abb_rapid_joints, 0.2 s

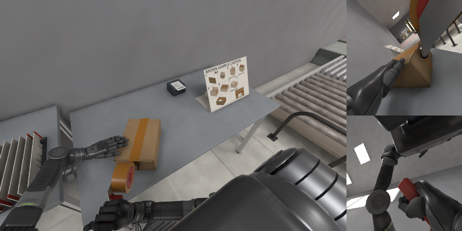R joints 4 6 -59 73 -5 78 -1, 232 140 207, 41 83 36, -35 -23 91, 0, tips 28 52 114, 21 44 91, 6 33 77, -8 26 73, -19 25 71. L joints 45 13 -44 42 105 -70 -97, 507 36 48, -1 -44 -90, 3 90 -44, 30, tips 56 -104 74, 27 -143 97, 4 -153 102, -18 -145 97, -40 -123 85. Torso joints 368. Base. Head -32 46. Camera 59 -42 701, 59 -37 -72, -53 -85 0
T_ROB_R: MoveAbsJ [4.2,5.5,-58.6,73.3,-4.6,78.3,-1.1], vmax, fine, tool0;
T_ROB_R: g_MoveTo 0.0;
T_ROB_R: Set_thumb [27.6,52.1,113.9];
T_ROB_R: Set_index [20.9,44.2,91.1];
T_ROB_R: Set_middle [6.0,32.6,76.9];
T_ROB_R: Set_ring [-8.2,25.9,73.4];
T_ROB_R: Set_little [-19.2,24.6,70.6];
T_ROB_L: MoveAbsJ [44.8,13.3,-44.0,42.0,104.7,-69.8,-96.9], vmax, fine, tool0;
T_ROB_L: g_MoveTo 29.6;
T_ROB_L: Set_thumb [56.1,-103.5,74.2];
T_ROB_L: Set_index [26.8,-142.9,96.6];
T_ROB_L: Set_middle [4.2,-153.4,101.9];
T_ROB_L: Set_ring [-17.8,-144.7,97.4];
T_ROB_L: Set_little [-40.0,-123.1,85.2];
Set_torso [367.8];
Set_base [0.0,0.0,0.0];
Set_head [-32.1,46.0];

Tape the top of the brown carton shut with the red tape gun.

T_ROB_R: MoveAbsJ [4.7,7.4,-58.6,77.9,-5.5,74.4,-0.8], vmax, fine, tool0;
T_ROB_R: Set_thumb [30.5,66.1,106.0];
T_ROB_R: Set_index [19.8,36.9,84.9];
T_ROB_R: Set_middle [6.0,31.8,71.5];
T_ROB_R: Set_ring [-8.2,26.4,70.9];
T_ROB_R: Set_little [-19.0,25.2,66.2];
T_ROB_L: MoveAbsJ [44.9,13.3,-45.0,41.9,103.3,-69.2,-95.9], vmax, fine, tool0;
T_ROB_L: g_MoveTo 14.8;
T_ROB_L: Set_thumb [56.4,-103.2,74.4];
T_ROB_L: Set_index [26.8,-137.1,102.6];
T_ROB_L: Set_middle [4.3,-146.1,109.9];
T_ROB_L: Set_ring [-17.7,-141.1,101.3];
T_ROB_L: Set_little [-39.2,-123.0,85.0];
Set_base [0.0,0.1,0.0];
Set_head [-31.9,46.0];
